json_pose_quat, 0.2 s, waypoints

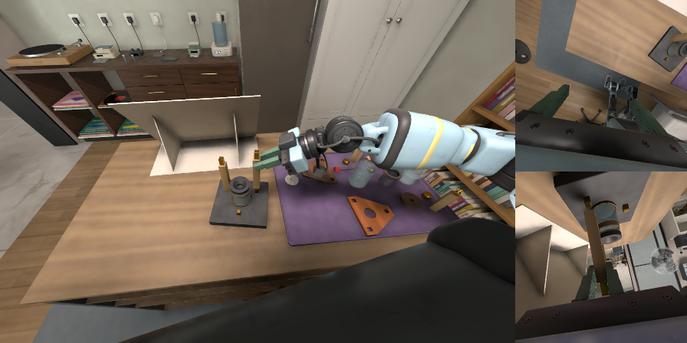R 502 -107 167, 28 82 -50, -95 33 0, 19. L 329 300 383, 0 0 -100, 0 -100 0, 110. Base. Camera 197 -20 503, 62 -17 -76, -26 -97 0
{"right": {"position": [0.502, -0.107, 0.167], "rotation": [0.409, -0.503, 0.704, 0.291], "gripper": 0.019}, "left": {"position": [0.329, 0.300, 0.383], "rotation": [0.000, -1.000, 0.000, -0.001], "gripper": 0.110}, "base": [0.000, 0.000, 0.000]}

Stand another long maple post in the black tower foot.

{"right": {"position": [0.503, -0.107, 0.162], "rotation": [0.409, -0.503, 0.704, 0.289], "gripper": 0.000}, "left": {"rotation": [0.000, -1.000, 0.000, 0.000]}, "base": [-0.001, 0.000, -0.001]}
